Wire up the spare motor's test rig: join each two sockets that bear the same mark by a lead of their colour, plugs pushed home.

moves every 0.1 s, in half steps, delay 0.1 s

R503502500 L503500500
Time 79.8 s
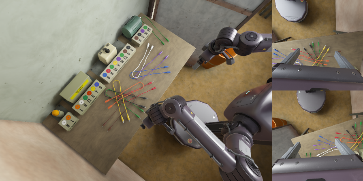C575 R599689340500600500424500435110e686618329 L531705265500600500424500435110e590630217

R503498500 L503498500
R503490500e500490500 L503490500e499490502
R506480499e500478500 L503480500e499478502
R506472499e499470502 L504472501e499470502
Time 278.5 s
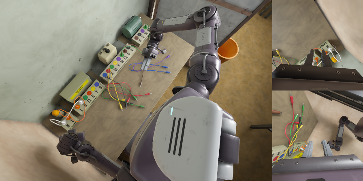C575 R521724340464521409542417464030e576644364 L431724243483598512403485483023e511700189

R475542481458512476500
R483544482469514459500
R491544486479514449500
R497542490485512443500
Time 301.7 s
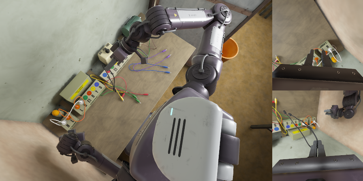C575 R477661316437566460476434429002e591634362 L431724243483598512403485483023e511700189

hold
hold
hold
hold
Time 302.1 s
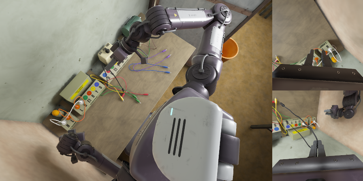C575 R477661316437566460476434429002e591634362 L431724243483598512403485483023e511700189

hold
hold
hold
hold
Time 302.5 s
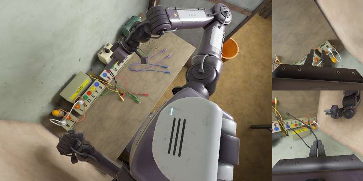C575 R477661316437566460476434429002e591634362 L431724243483598512403485483023e511700189

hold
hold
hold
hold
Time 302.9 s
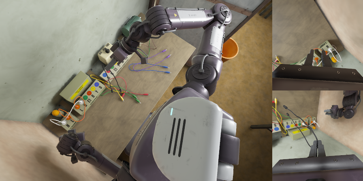C575 R477661316437566460476434429002e591634362 L431724243483598512403485483023e511700189

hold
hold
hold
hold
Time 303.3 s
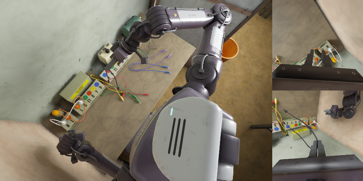C575 R477661316437566460476434429002e591634362 L431724243483598512403485483023e511700189

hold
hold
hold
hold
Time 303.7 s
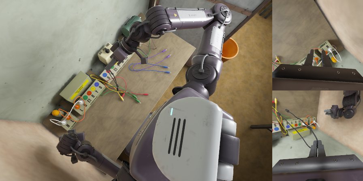C575 R477661316437566460476434429002e591634362 L431724243483598512403485483023e511700189

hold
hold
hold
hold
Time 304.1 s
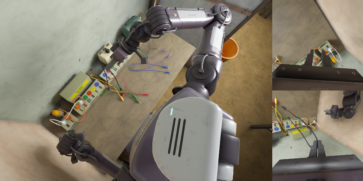C575 R477661316437566460476434429002e591634362 L431724243483598512403485483023e511700189

R519502502501500498500
R539502505498498496500
R562502507490496493500
R578502509484492488500
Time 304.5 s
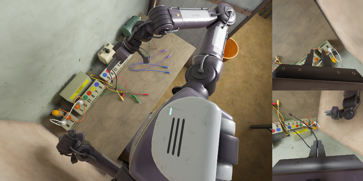C575 R483662317439567458475433430002e600629358 L431724243483598512403485483023e511700189

R587504511478490483500
R591506512473490479500
R591510512471490478500
R590512514471490478500e537474465
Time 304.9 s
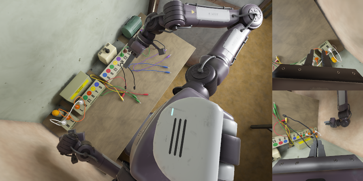C575 R502662320451566443469426440002e615619347 L431724243483598512403485483023e511700189

R592516515475492481500e530478467
R593522516481494483500
R591530519488494483500
R587542518495494484500
